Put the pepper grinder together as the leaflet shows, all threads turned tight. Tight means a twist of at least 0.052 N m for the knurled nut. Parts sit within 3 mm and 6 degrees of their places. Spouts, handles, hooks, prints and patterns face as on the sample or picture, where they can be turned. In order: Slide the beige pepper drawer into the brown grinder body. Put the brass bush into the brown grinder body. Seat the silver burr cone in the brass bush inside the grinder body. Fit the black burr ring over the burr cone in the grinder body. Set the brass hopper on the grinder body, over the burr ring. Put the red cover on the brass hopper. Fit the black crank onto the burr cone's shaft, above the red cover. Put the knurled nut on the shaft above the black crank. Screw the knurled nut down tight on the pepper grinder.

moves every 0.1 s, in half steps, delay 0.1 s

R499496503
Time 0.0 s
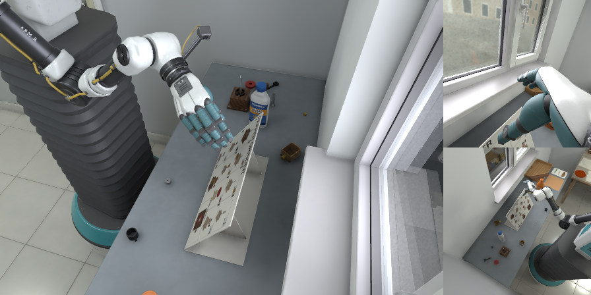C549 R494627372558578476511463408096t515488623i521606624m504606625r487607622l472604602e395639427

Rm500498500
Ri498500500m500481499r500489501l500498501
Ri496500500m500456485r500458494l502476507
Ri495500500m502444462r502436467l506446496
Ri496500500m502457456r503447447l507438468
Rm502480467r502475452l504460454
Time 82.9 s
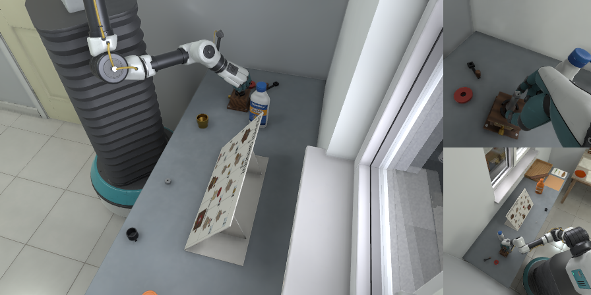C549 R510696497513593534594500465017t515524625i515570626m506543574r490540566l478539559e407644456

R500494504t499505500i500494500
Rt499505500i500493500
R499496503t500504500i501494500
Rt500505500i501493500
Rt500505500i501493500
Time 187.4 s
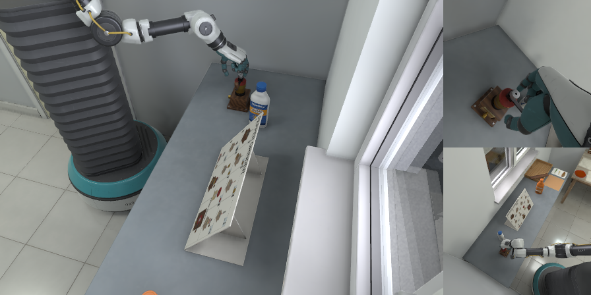C549 R505682498500600500600500497032t515516624i513583625m506544575r490540566l479539559e400632491

R490498490i501493500
R488498492i501493500
R488496494i501493500
R486496498i501493500
R486496501i501494500
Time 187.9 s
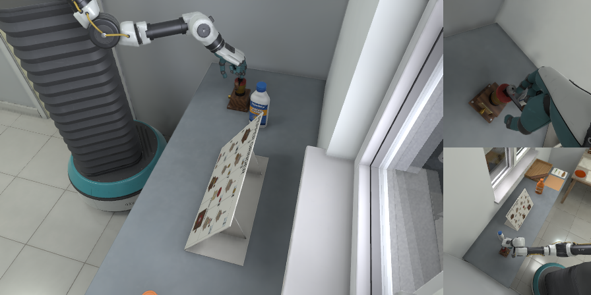C549 R503682495500600500600500497029t515516624i514578625m506543575r490540566l479539559e399632489

R485496504i502496500
R488496504i501499500
R489496506i501501500
R490496510i500503500
R492496512
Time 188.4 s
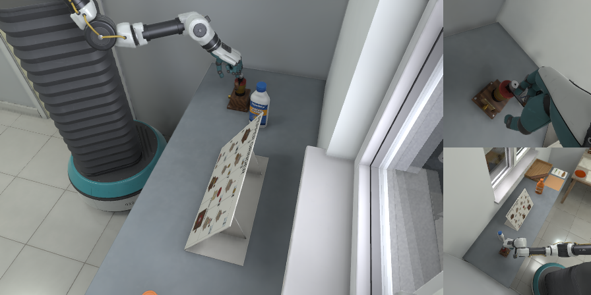C549 R500682496500600500600500497027t515517624i516574625m506543574r490540566l479539559e396634488

R494496512i499504500
R497496515
R500496516
R504496517i500504500
R506496513i500504500
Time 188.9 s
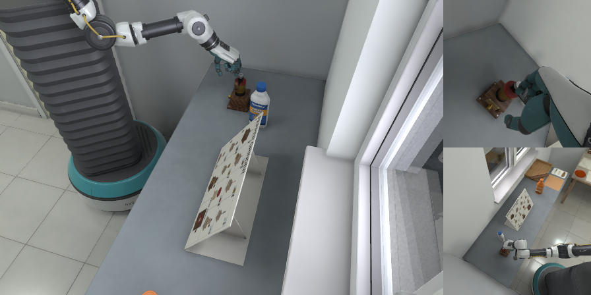C549 R499683498500600500600500497028t515517624i515575625m506544575r490540566l479539559e395634490

R507496512
R509498508i500505500
R511498507i500506500
R512498506i500508501
R515498503i500509501
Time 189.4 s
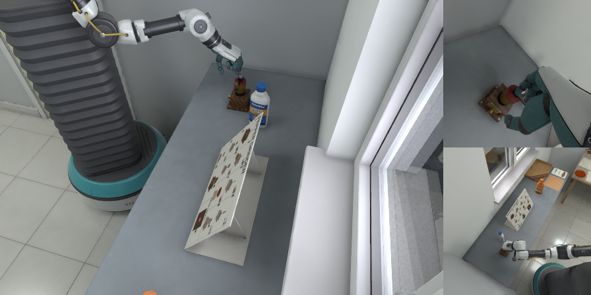C549 R501682501500600500600500497027t515517624i515573624m506543575r490540566l479539559e397634492

R514500499i500511501
R497498502i500514501
Ri499516501
Ri499516501
R502500499
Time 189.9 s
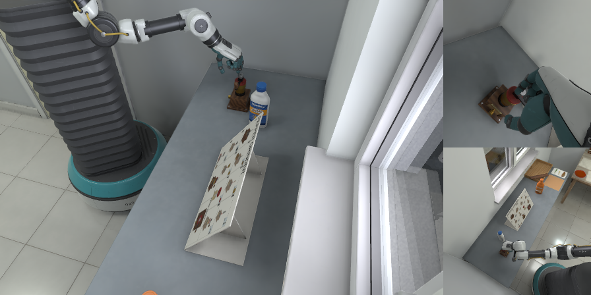C549 R501682501500600500600500497028t515517624i516575625m506544575r490540566l479539559e397634493

Ri499514501
hold
R502496503t500505500i499499500
R500488510498500501500i499496500
R505482509
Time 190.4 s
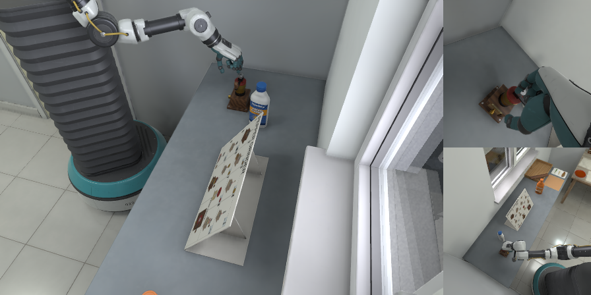C549 R501682502500600500600500497027t515518624i515577626m506544575r490540566l479539559e397634493

R516482498t500504501i500494500
R528486488i500494500
R538492480t500503500
R535502480t500503499i500496499
R528508483t500502500i500499500
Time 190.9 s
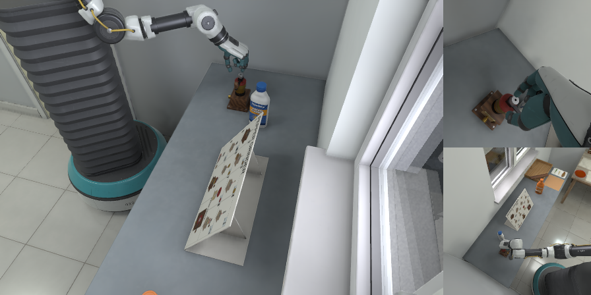C549 R507679500499600500600501497017t515524625i515568626m506543574r490540566l479539559e402631493

R517516492
R508518497
R500516500
R497506502
hold
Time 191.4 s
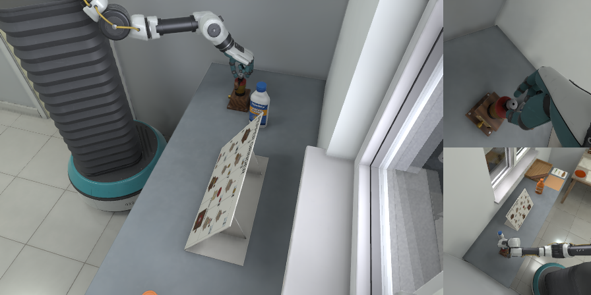C549 R511684498499600500600501497016t515525625i515568626m506543574r490540566l479539559e407628494

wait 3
R497496500
hold
hold
R496496501
hold
hold
Rt500506500i500494500
hold
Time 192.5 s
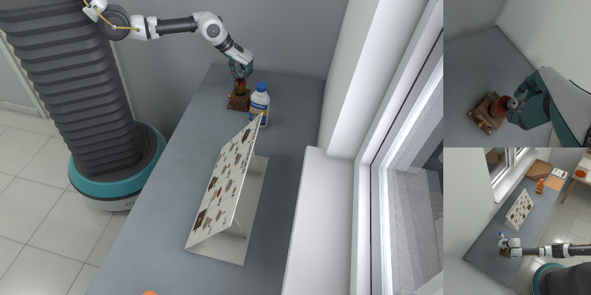C549 R511684497500600500600500497016t515525625i515568626m506543574r490540566l479539559e407628494

Rt500506500i500493500
Rt500501499i501493499
Rt500503499i500497499
Rt500508498i501494498m500500499r500500499
Rt501514497i502490497m500500497r500500497l501501498
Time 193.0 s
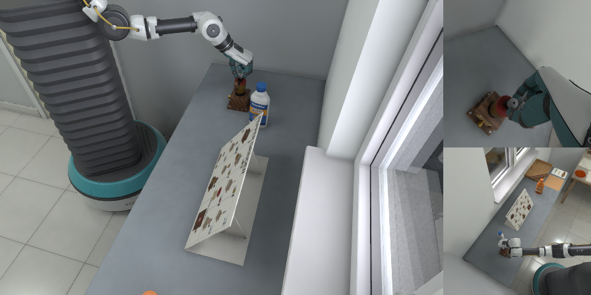C549 R511684497499600500600501497008t515529625i516561626m506544575r490540566l479539559e407628494

R498496501t501515496i502488496
Rt502515496i502488496m500500497r500500497l501500497
Ri502487496m500500497r500500497l500500497
Rm500500497
Rt502515495m500500497r500500497l500500498
Rt502516495m500500497r500500497l500501498
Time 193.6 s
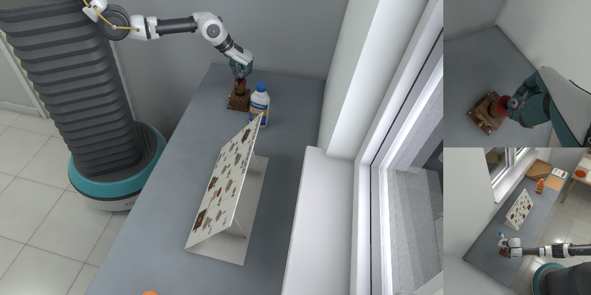C549 R511684497499600500600500497006t515531625i516559625m506544570r490540561l479539555e407628494

Rt503518494i502485494m500500497l500501498
Rt503519494i502484494m500500497r500501498l500501498
Rm500500497r500501498l500501498
R500496503500508500500m500500497
R498496504500518500500r500501499l500501499
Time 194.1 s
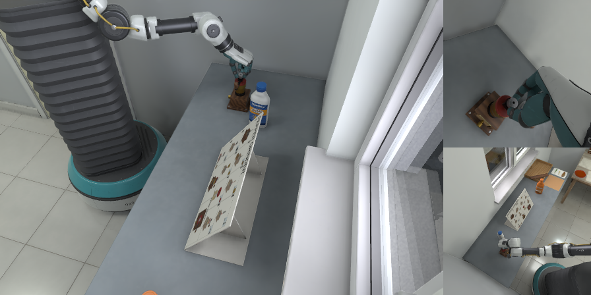C549 R511684497500600500600500497006t515531624i516559625m506544565r490541557l478541552e407628494

R498496504500524500500
R500496503500524500500m500501499r499501499
R498496501500492500500
hold
Rt507518494r500502499
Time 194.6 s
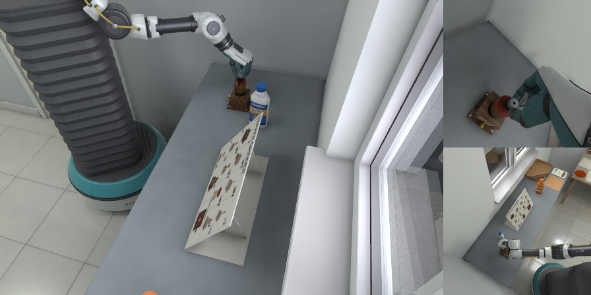C549 R511684497499600500599501490006t513531624i516559625m507545563r490542556l478541551e407628495

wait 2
Rt502510497i501491497r500499500
Rt500501500i500499500
Rt500498500i500502500
Rt500496500i499504500
Rt501492500i500510500m500500502r500499502l500499501
Rt501492500i499510500m500498504r500499504l500499503
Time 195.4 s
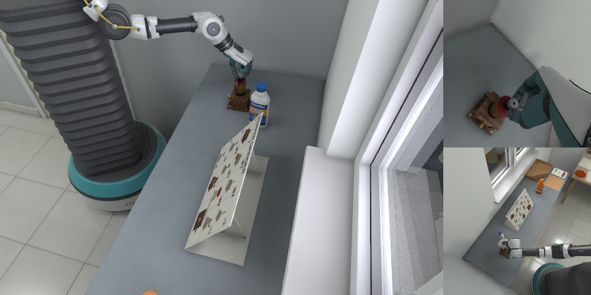C549 R511684498499600500600501491010t513528625i515561625m507545563r490542556l478542551e407628495

Rt501496500i500507500m500500506r500497505
Rt501500500m500500506r500499506l501498506
Rm500500506l501500503
Rm500500502r500501503l500500503
Rm500500502r500500502l500500502
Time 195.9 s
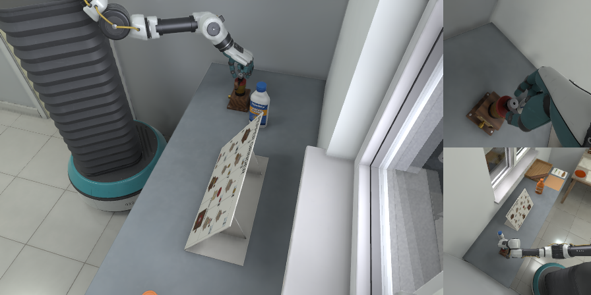C549 R511684498499600500600501490020t515522625i515571626m507544570r490540563l479539557e407628495

Rm500500502r500500502l500499503
R497496502500498500500m500500503r500500502l501499502
R497494502499494498500
R495492504499492498500
R495492504499490498500
hold
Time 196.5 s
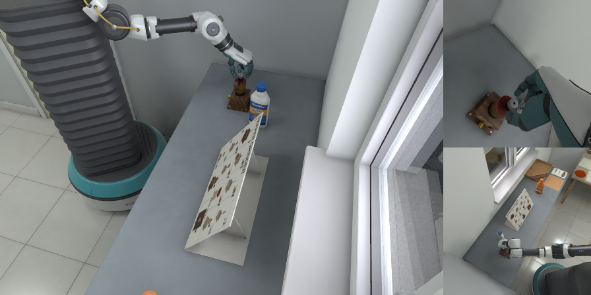C549 R510684498500600500600500494019t515523625i515571626m507544574r490540566l479539559e406628494

hold
hold
Rt500506500i500495500
hold
Rt500506500i500495500
Rt500505500i500494500
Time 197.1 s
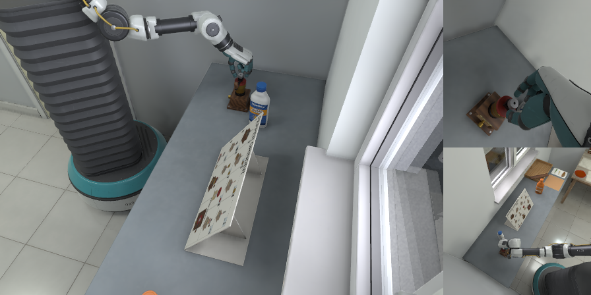C549 R510684498500600499600500497014t515527625i515567626m507544574r490540566l479539560e406629494

Rt500505500i500495500
Rt500502500i500494500
Rt500500499i501494500
Rt500507498i501493498
Rt501514496i502488496m500500497r500500497l500500498
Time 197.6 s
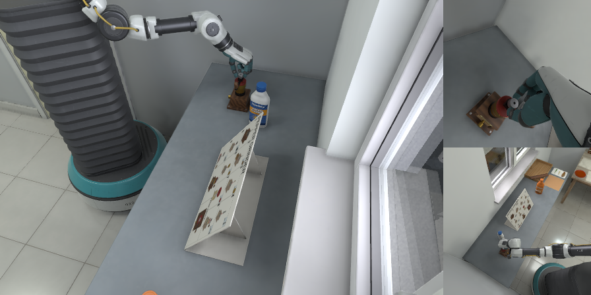C549 R510684498500600499600500497008t515530625i515562626m507544574r490540566l479539560e406629494

Rt502520494i503483493
Ri503484494m500500497r500500497l501500497
R497496502502498499500t502519494i503483494m500500497r500500497l501501497
Rm500500497r500500497
R498494501500500500500m500500497r500500497l500500498
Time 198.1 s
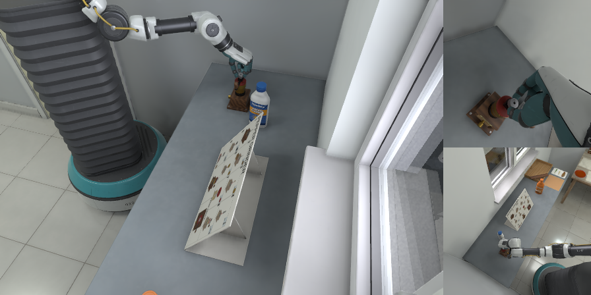C549 R510684498500600500600500497006t515531624i516561626m507544570r490540562l479539556e406629494

Rm500500497r500500497l500500498
hold
Rm500500497r500501497l500501498
hold
R498496501500508500500m500500497l500501498
R498496501500518500500
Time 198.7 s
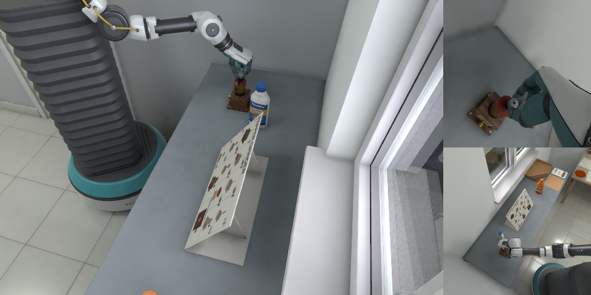C549 R510684498500600500600500497006t515531624i516561626m507544565r490541557l479540553e406629494

R497496502500524500500m500501498r499501499l500501499
R498496501500524500500
R498496501500524500500
R498496501499524498500r500502499
R497496500499524498500
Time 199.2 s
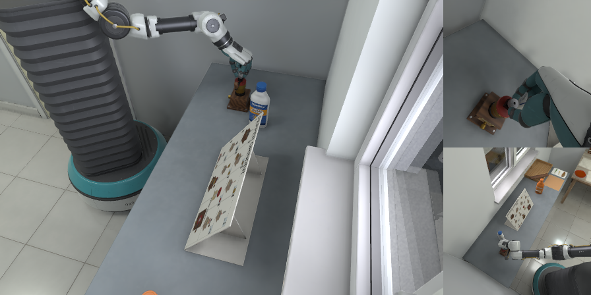C549 R510684498500600500598500480006t514532624i516560626m507545563r490542556l478541551e406628497

R497494500500524500500
R497496500500524500500
R498496501500524500500t506518494
R498496501500524500500
R497496500500522500500
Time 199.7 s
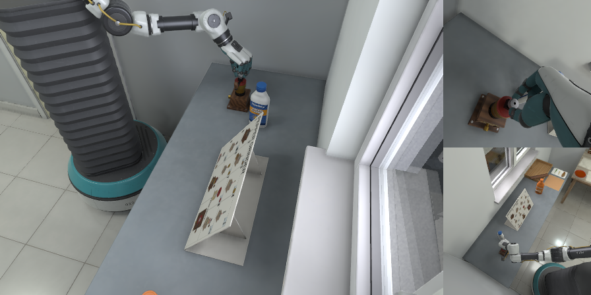C549 R510684498500600500590500457006t512532624i516560626m507545563r490543556l478542551e408628501

R497496500500518500500
R498496501498512501500t508519494
R498496501500510500500
R497494502500508500500
R497494502500508500500
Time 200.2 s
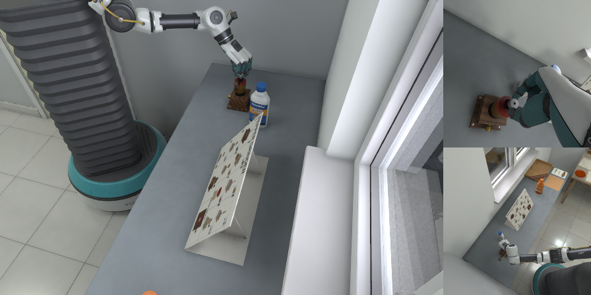C549 R510684498500600500583500445006t513532624i516560626m507545563r490543556l478542551e410626503

R498496501500508500500
R498496501500498500500
hold
Rt509519494i502484494
hold
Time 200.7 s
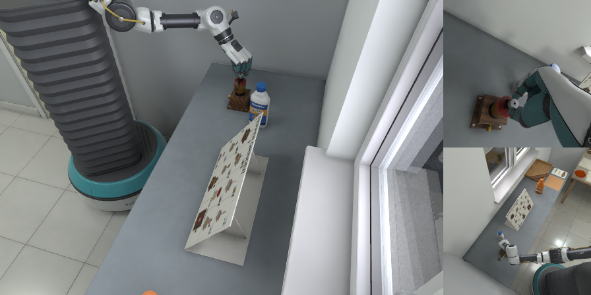C549 R510684498500600500582500443006t513532624i516560626m507545563r490543556l478542551e410626504

hold
Rt506513497i501489497
Rt501503499i500497499
Rt500499500i500502500
Rt500497500i500504500
R496496501t501494500i500507500m500500501r500499501l500500501
Rt501484499i499517499m500499505r500498504
Rt501487500i499514500m500498507r500499503l501498505
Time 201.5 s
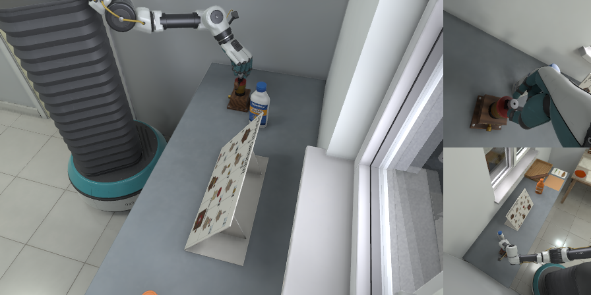C549 R510684498500600500582500443014t514526625i516566626m507545563r490543556l478542552e410626504

Rt501492500i499509500m499498508r500498506l500499503
Rm499500506r500500504l501497504
Rm500500504r500499503l501498503
Rr500500502
Rr500500502
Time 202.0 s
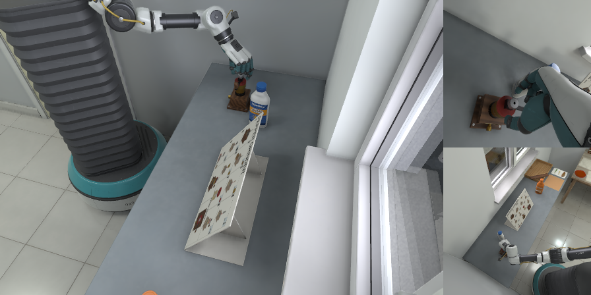C549 R510684498500600500582500443030t515516625i515577626m506543573r490541563l479538557e410626504

R498490501m500500501r500500502l500500501
R498474501r500500502
R494454499502500499500l500501501
R484438500505500496500
R472434500511500491500r500500501l500501501
R452444497520500487500
